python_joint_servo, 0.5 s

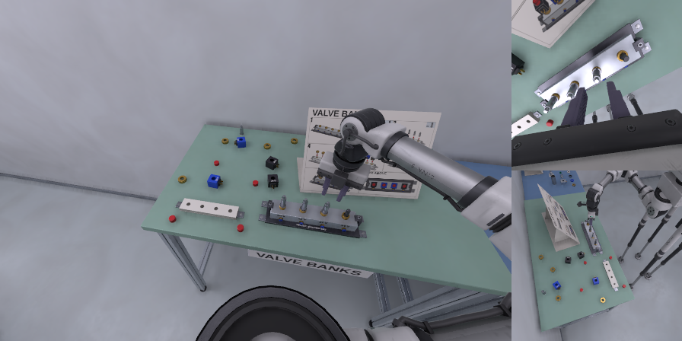R joints 78 102 -86 119 -78 87 -120, 642 -131 146, 0 0 -100, -34 -94 0, 32. Torso joints 671. Base. Camera 249 15 614, 68 13 -72, 19 -98 0
arm.servo_j([1.367, 1.778, -1.509, 2.069, -1.359, 1.524, -2.095])
arm.gripper.move(0.032)
torso.move(0.671)
base.move(0.000, 0.000, 0.000)

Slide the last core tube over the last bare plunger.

arm.servo_j([1.364, 1.777, -1.511, 2.067, -1.360, 1.524, -2.095])
base.move(0.023, 0.045, 0.000)
